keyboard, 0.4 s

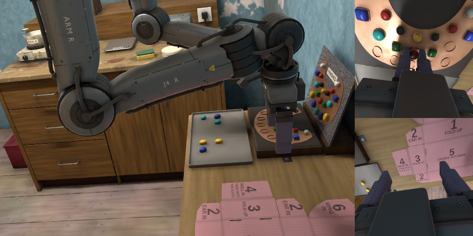R 157 408 630, 0 100 0, -7 0 -100, 94. L 216 555 945, 0 100 0, -7 0 -100, 17. Base. Camera 609, -6 48 88, 99 13 0

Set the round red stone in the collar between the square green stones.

L> f6 z15
